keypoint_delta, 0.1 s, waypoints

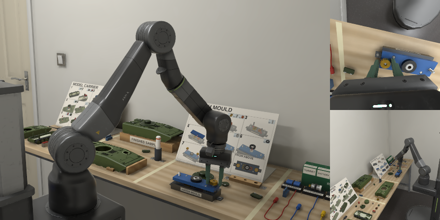R 193 530 1157, 0 100 0, -95 0 30, 34. Base. Camera 593, 1 22 97, 100 -2 0

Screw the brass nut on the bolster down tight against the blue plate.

R500500500493501544503500455 B500500500
